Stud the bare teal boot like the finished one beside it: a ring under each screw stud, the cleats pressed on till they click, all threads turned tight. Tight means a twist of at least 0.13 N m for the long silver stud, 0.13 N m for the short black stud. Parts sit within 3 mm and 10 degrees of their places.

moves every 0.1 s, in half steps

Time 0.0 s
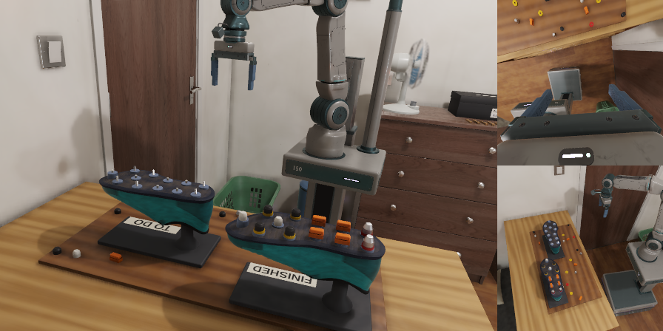C521 R490540521499600500409500540110e564471568

hold
B501500497
B504500488
B507500474
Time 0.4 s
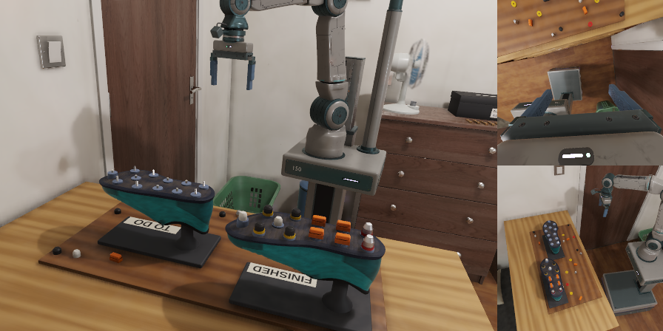C521 R488540522499600500409499542110e564471568

R498500500 B511500461
B514499450
B517499441
R498502500 B518499434
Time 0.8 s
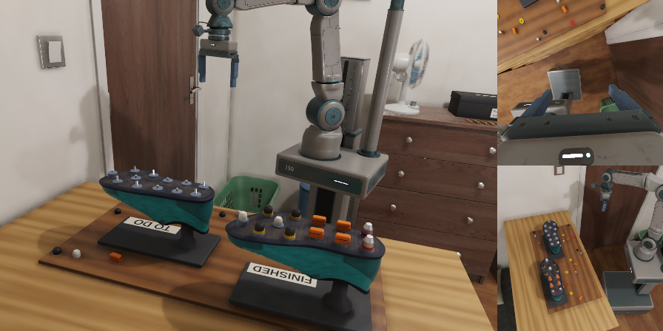C521 R477540531499600500416499554110e558471566

B520499429
R500500502 B522498424
B523498421
B522498422
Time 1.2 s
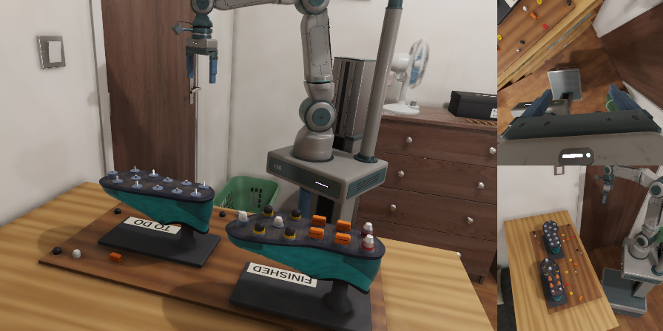C521 R460540551499600500432500573110e549471565

B521498426
B520498430
B518499437
B516499446
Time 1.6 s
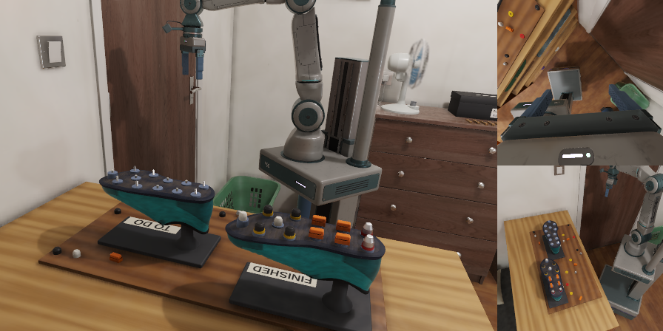C521 R451540570500600500448500586110e540471566

B513499455
B510499465
R500500498 B506499477
B503499490
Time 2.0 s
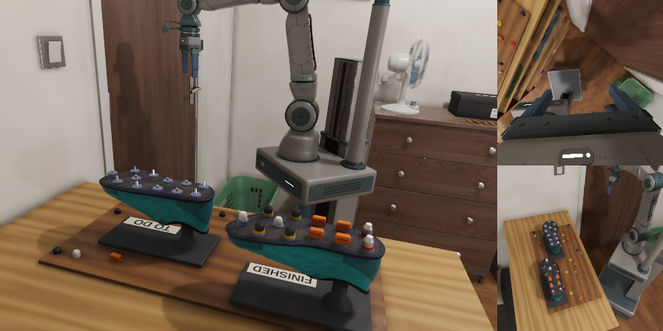C521 R448540579500600500456500590110e535471567

B501499503
B503499517
B505500531
R500500496 B507500545
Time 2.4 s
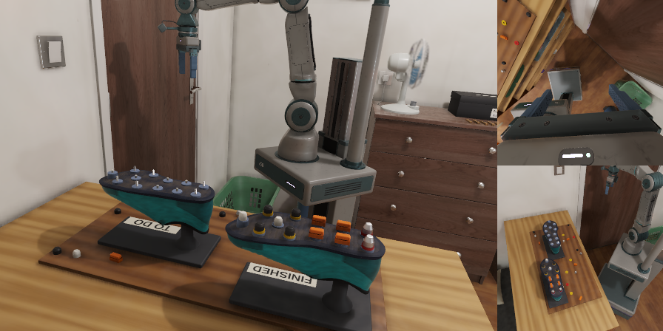C521 R446540571499600500451500587110e534471565

B509500555
B511500564
R498500498 B512500571
B513500577
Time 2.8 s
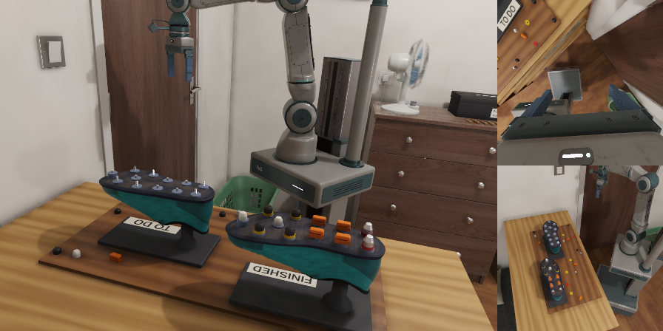C521 R444540550499600500438500578110e532471557

B513500580
B513501580
B513501577
B512500570
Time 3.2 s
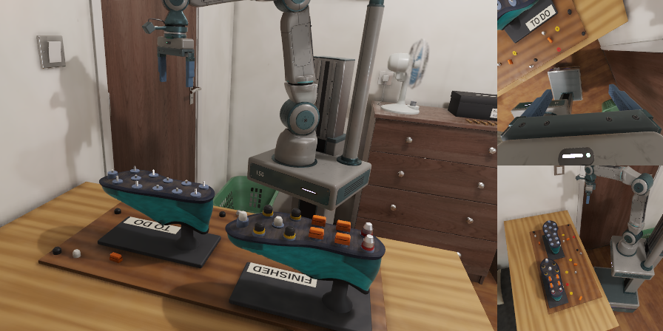C521 R447540517499600500420500560110e531471547

B510500562
B509500552
B507500540
B505500526
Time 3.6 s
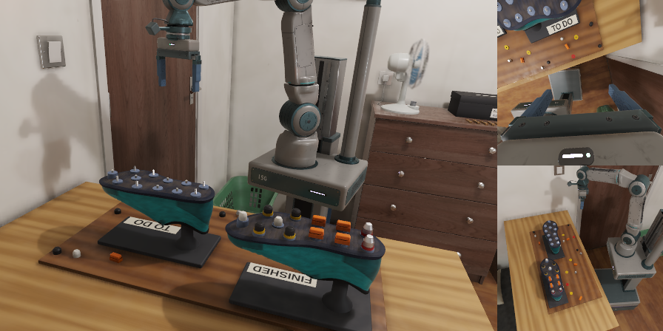C521 R453540499499600500413499548110e531471540

R500500504 B502500512
R499500504 B504500510
R498500502 B510500522
B518500542
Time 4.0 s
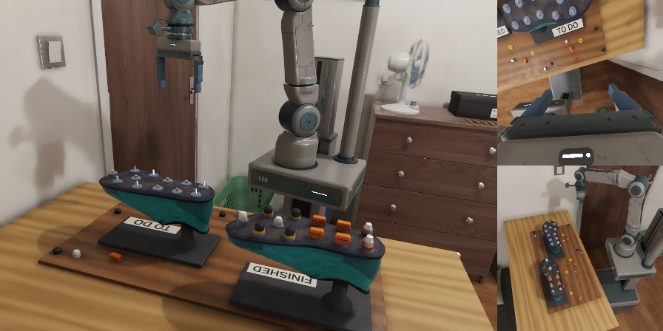C521 R455540492499600500410500544110e531471537

R501502494 B522501556
B522501558
B518501547
R500498502 B510500527
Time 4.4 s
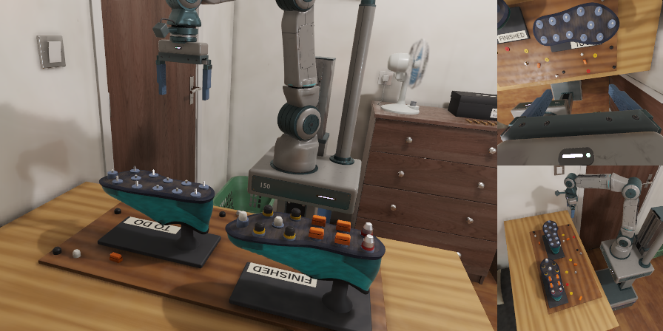C521 R462540470499600500405499531110e531471526

hold
R499498506
hold
hold
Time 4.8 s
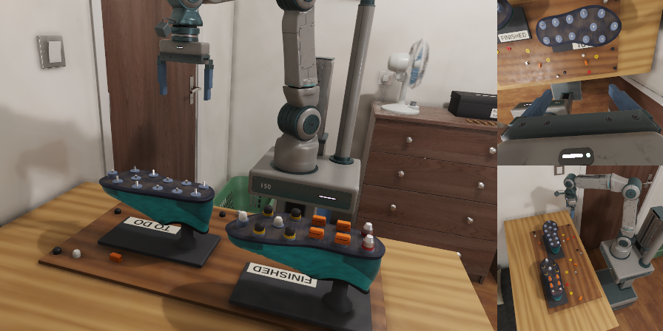C521 R462540470499600500405499530110e531471525

hold
hold
hold
hold
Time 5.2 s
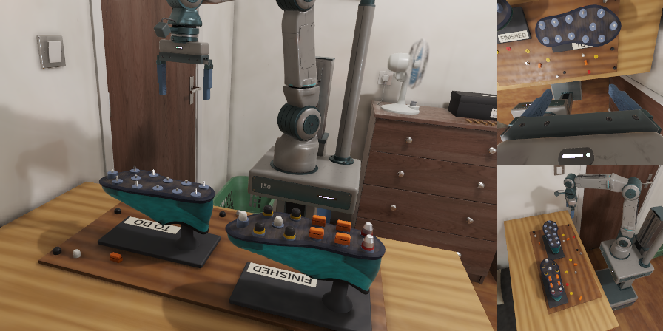C521 R462540470499600500405500530110e531471525

R499522504500500500460
R495546511500500500460
R492570515500500500460
R492584517500500500460
